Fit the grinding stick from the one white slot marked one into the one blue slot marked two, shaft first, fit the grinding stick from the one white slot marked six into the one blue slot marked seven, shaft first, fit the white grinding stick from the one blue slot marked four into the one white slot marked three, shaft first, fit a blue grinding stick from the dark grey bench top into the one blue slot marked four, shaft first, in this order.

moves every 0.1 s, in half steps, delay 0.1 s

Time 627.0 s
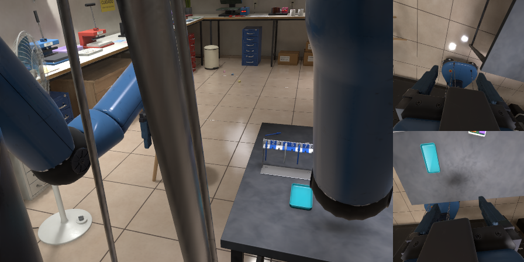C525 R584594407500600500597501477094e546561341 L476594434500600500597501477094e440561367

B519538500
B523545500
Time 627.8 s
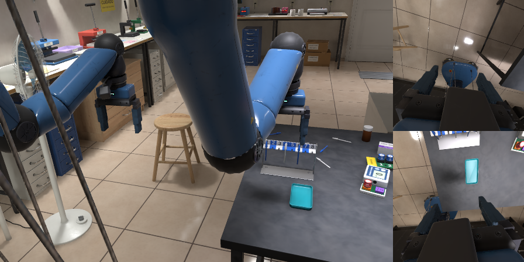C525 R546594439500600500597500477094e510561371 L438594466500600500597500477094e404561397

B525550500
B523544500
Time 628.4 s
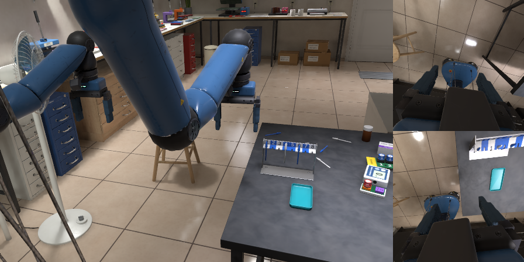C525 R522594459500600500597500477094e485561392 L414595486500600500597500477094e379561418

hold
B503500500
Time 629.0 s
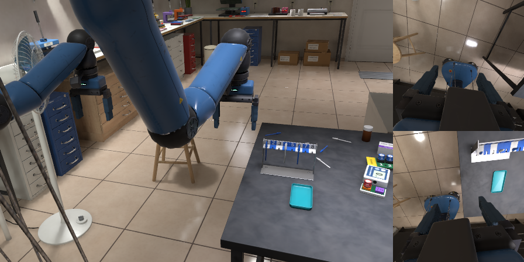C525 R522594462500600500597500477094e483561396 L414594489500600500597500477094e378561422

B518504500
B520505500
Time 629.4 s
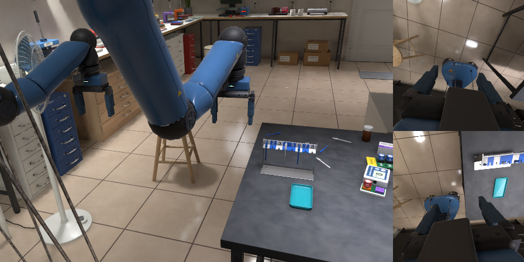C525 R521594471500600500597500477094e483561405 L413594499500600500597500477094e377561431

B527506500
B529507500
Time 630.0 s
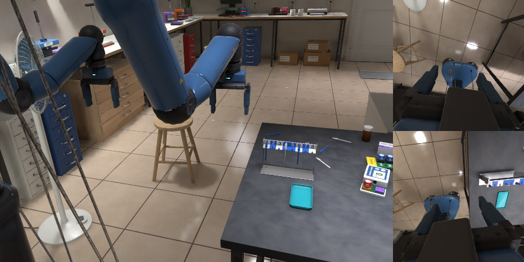C525 R521594492500600500597500477094e483561424 L413594519500600500597500477094e377561450

B534509500
B535509500
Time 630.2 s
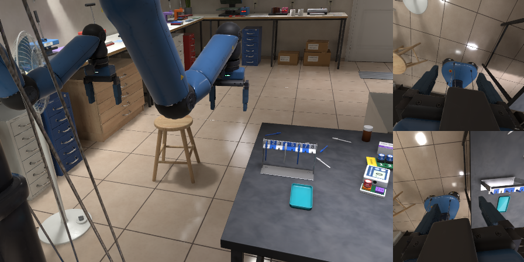C525 R521594500500600500597500477094e483561432 L413594527500600500597500477094e377561458

B536509500
B536509500
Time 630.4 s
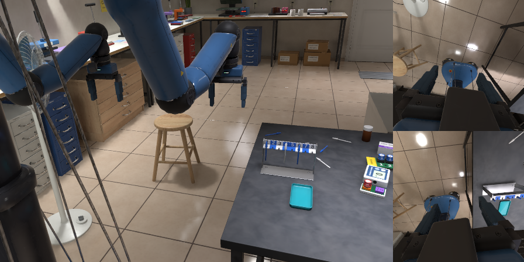C525 R521594508500600500597500477094e483561440 L413594535500600500597500477094e377561466

B535508500
B534508500
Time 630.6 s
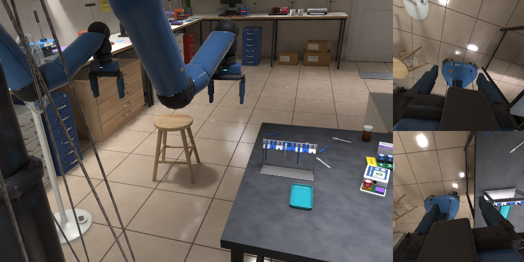C525 R521594516500600500597500477094e483561449 L413594544500600500597500477094e377561475

B533508500
B532508500
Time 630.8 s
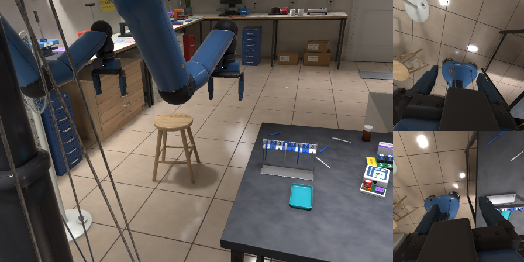C525 R521594524500600500597500477094e483561457 L413594552500600500597500477094e377561483

B531508500
B529507500
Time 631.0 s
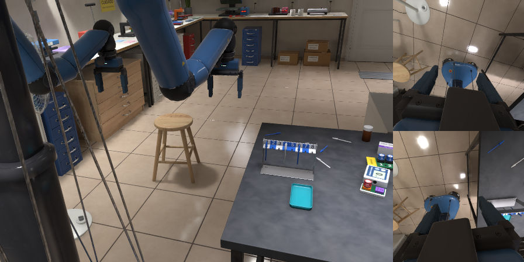C525 R521594531500600500597500477094e483561464 L413594559500600500597500477094e377561490

B527507500
B525506500
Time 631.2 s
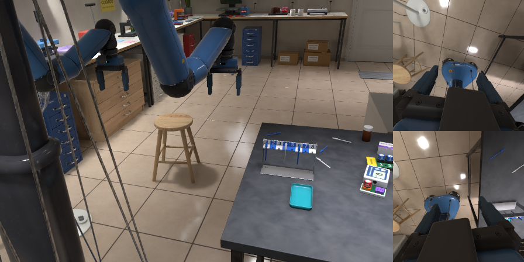C525 R521594538500600500597500477094e483561471 L413594566500600500597500477094e377561497

B523506500
B520505500
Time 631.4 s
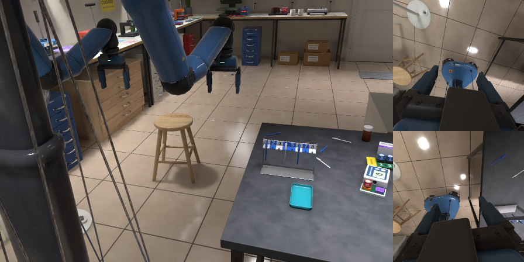C525 R521594544500600500597500477094e482561477 L413594571500600500597500477094e377561503

B518504500
B515503500
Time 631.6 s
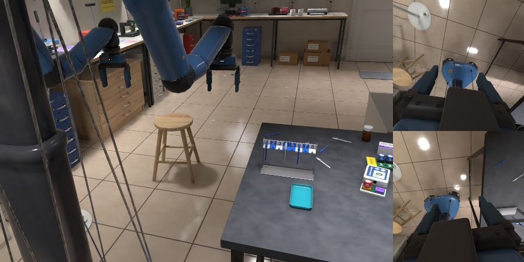C525 R521594548500600500597500477094e482561482 L413594576500600500597500477094e377561508

B512503500
B509503500
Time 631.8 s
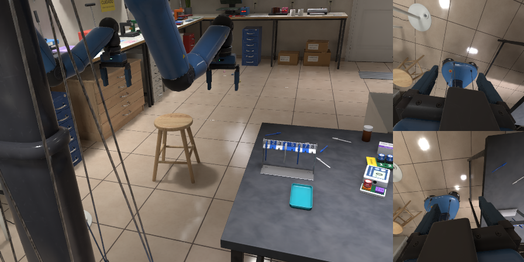C525 R521594552500600500597500477094e482561485 L413594579500600500597500477094e377561511

B506502500
hold
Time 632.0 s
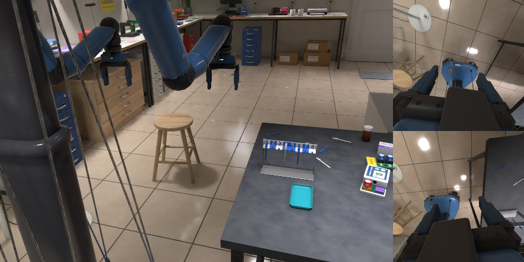C525 R521594553500600500597500477094e482561488 L413594581500600500597500477094e377561514

hold
hold
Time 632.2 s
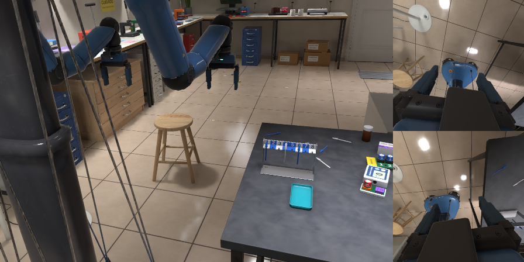C525 R520594554500600500597500477094e482561488 L413595581500600500597500477094e377561514

hold
hold
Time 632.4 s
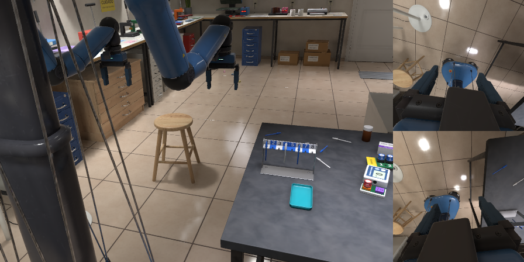C525 R521594553500600500597500477094e482561488 L413594581500600500597500477094e377561514

hold
R508502493500500502460
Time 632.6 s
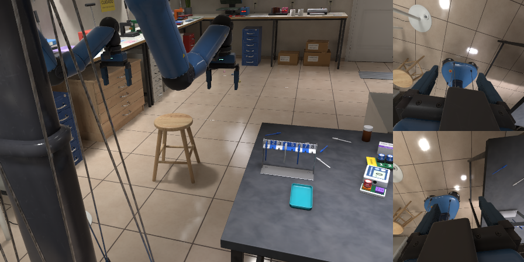C525 R521594553500600500597500477094e482561488 L413594581500600500597500477094e377561514

R518504479502500504460
R533508459506500506460
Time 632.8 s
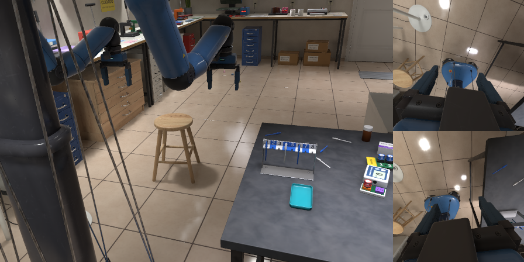C525 R522595552499600500597501477094e483561488 L413594581500600500597500477094e377561514

R546512442511500509500
R552516426513500511500
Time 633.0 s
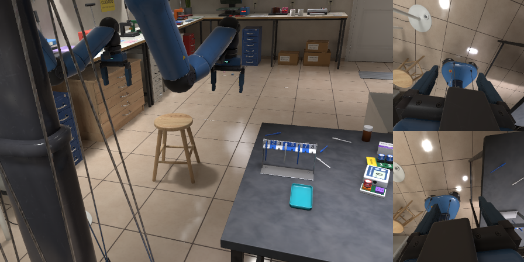C525 R526596547496600504597505477087e483562485 L413594581500600500597500477094e377561514

R558516413517502511460
R553514408519502509460
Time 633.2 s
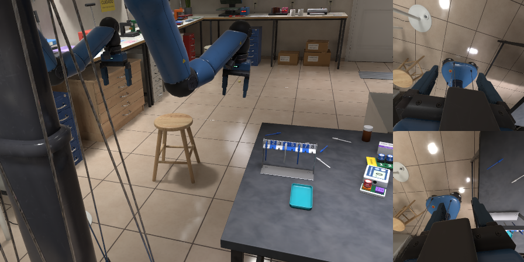C525 R532598538492599509597510477058e484563479 L413594581500600500597500477094e377561514

R547510406521502506462
R541508403522504504500
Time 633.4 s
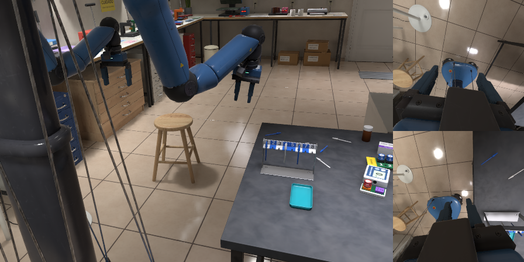C525 R538599528488598517596515477029e484565473 L413594581500600500597500477094e377561514

R534506399524504502500
R528502398528504498500
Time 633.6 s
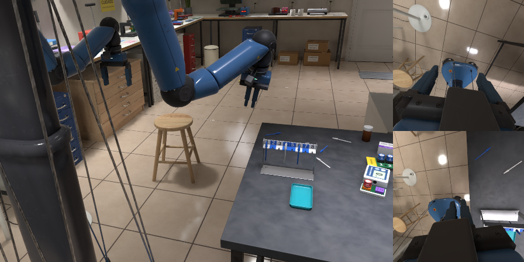C525 R542600517487595527596519477013e483566467 L413594581500600500597500477094e377561514

R522498396530506494500
R514492397529508490500
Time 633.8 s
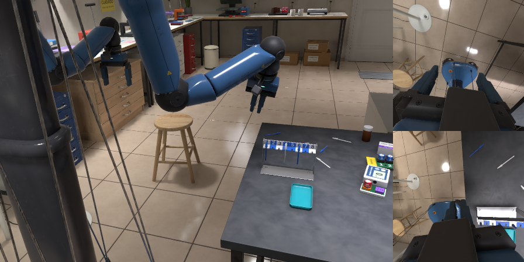C525 R545600505489592538595520478013e480567461 L413594581500600500597500477094e377561514

R508488397529508484500
R502484398529510480500
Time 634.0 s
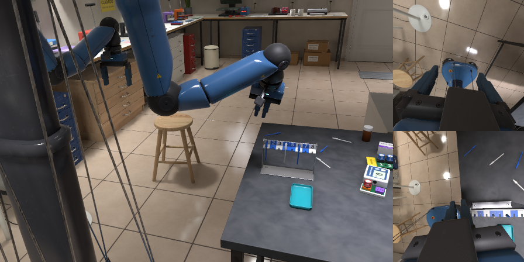C525 R547599493495587549596518477013e475568457 L413594581500600500597500477094e377561514

R496480400526512476500
R491478414522512474500
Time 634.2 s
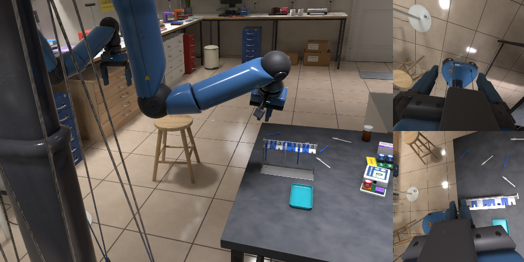C525 R547597482504581559596513475013e469569455 L413594581500600500597500477094e377561514

R491478433518512477500
R492484454511508483500
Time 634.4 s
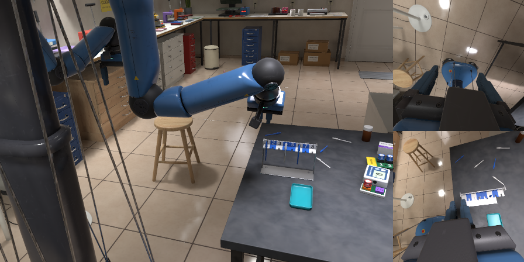C525 R545594473515575565596506471013e463569455 L413594581500600500597500477094e377561514

R496490474505506490500
R499496490
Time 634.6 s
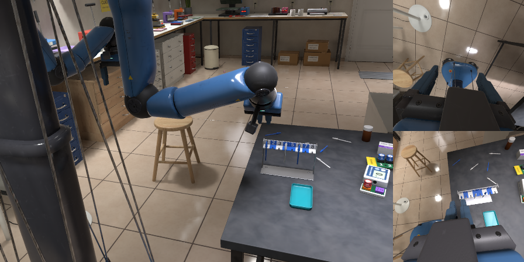C525 R545592468521571567595501469013e460569456 L412594581500600500597500477094e377561514

R500500498500500498500
hold
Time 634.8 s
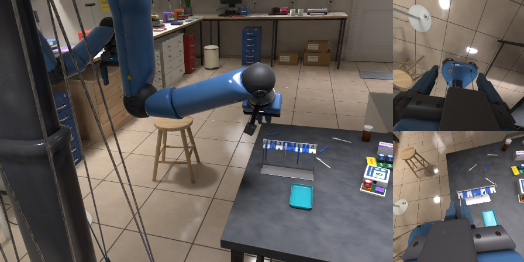C525 R545592468523571567595500468013e459569457 L413594581500600500597500477094e377561514

hold
hold
R500506500e502508500 L500506500e500508500
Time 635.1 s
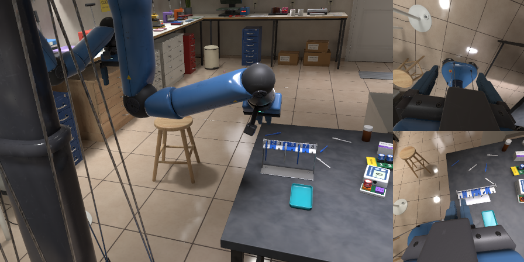C525 R545592468523571567595499468013e459569457 L413594581500600500597500477094e377561514

R500520500e502520500 L500520500e500520500
R500532500e500534500 L500534500e500534500
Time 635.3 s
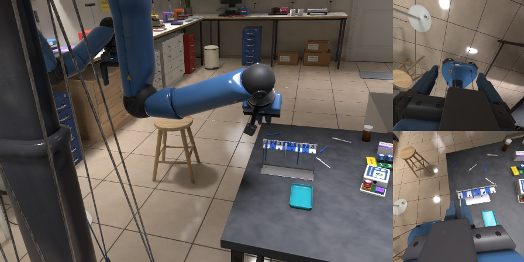C525 R545593468523571567595500468013e459570457 L413595581500600500597500477094e377561514

R500544500e500540500 L500544500e500540498
R500552500e498540500 L500552500e498542496
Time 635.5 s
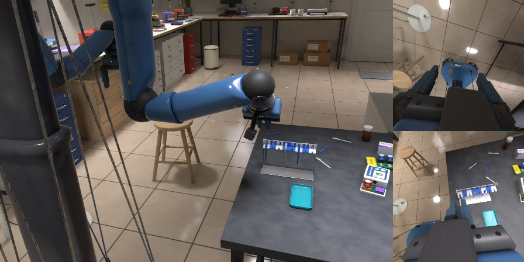C525 R545597468523571567595500468013e459573457 L413599581500600500597500477094e376565514

R500546500e498540500 L500546500e500540498
R500540500e500540500 L500540500e500540500
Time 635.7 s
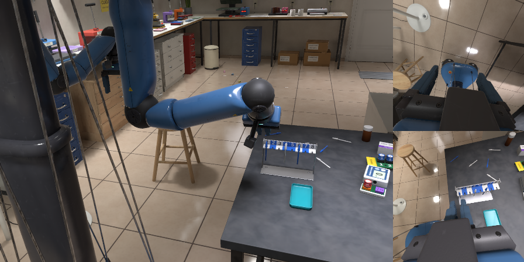C525 R545603468523571567595500468013e459578457 L413605581500600500597500477094e376569514

R500536500e500540500 L500536500e500540500
R500536500e500540500 L500536500e500540500
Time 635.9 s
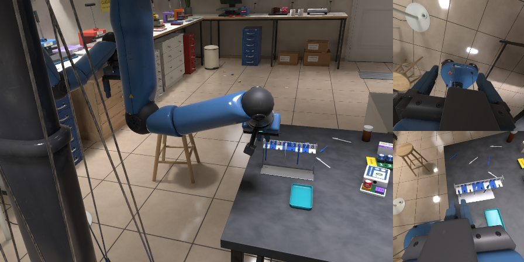C525 R545607468523571567595500468013e459582457 L413609581500600500597500477094e376574514

R500540500e500540500 L500540500e500540500
R500542500e500540500 L500540500e500540500
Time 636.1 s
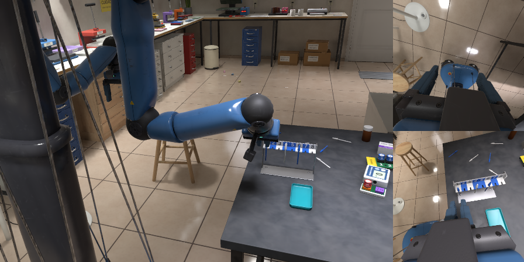C525 R545611468523571567595500468013e459587457 L413614581500600500597500477094e376578514

R500538500e500540500 L500538500e500540500
R500538498e500540500 L500538500e500540500
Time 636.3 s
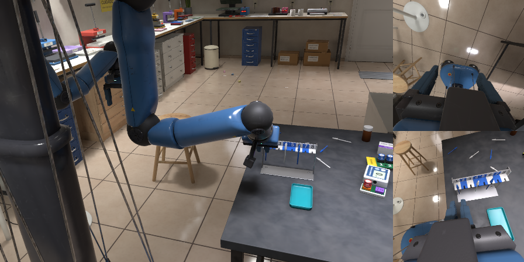C525 R545616468523571567595500468013e459591457 L413618581500600500597500477094e376583514

R500536498e502540500 L500536500e500540500
R498528500e502540500 L500528498e500538502
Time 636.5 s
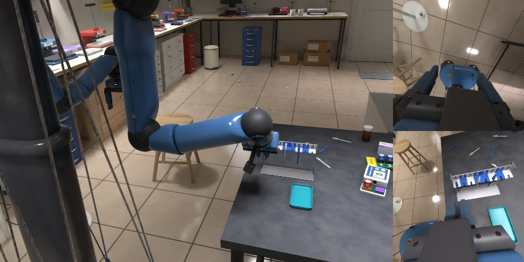C525 R545621468523571567595500468013e459596457 L413623581500600500597500477094e376587514

R500514500e502526500 L500514500e502524502
R500502500
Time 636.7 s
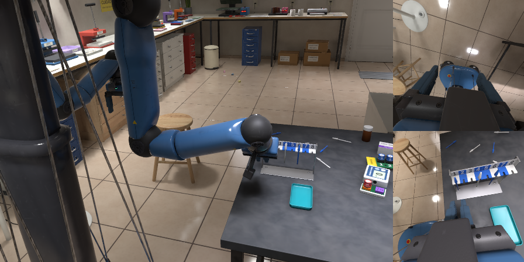C525 R545624468523571567595500468013e459600457 L413626581500600500597500477094e376592514

hold
hold
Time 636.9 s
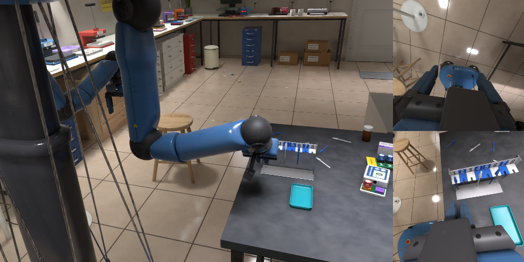C525 R545624468523571567595500468013e459601457 L413626581500600500597500477094e377593514

hold
R500502502
R502506506
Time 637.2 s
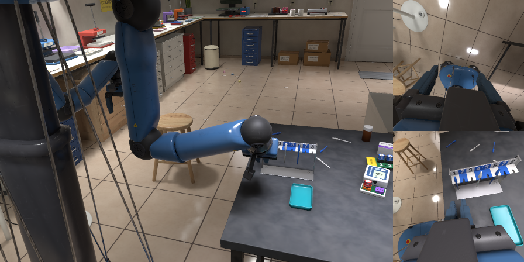C525 R545624468523571567595500468013e459601457 L413627581500600500597500477094e377593514

R505510514
R510518527
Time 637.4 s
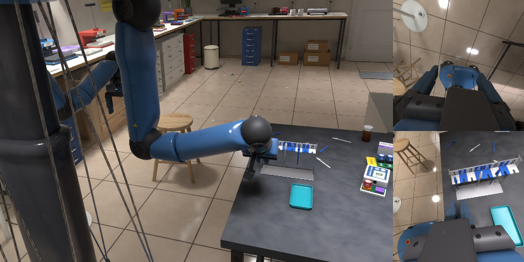C525 R545625468523571567595500468013e459601457 L413627581500600500597500477094e377593514

R515522535500500502500
R515518535
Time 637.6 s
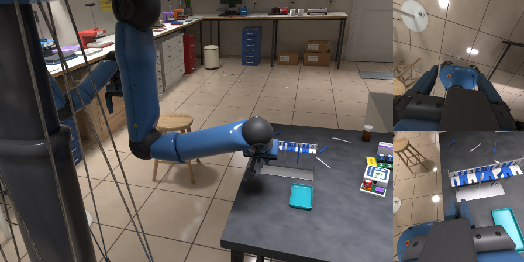C525 R546627471523571567595500468013e459601457 L413627581500600500597500477094e377593514

R513510533
R508504527
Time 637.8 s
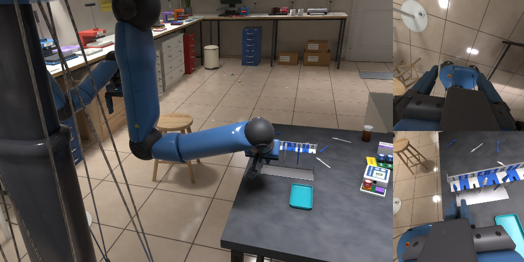C525 R548629475522571567595501468013e459601456 L413627581500600500597500477094e377593514

R506502520
R505500512
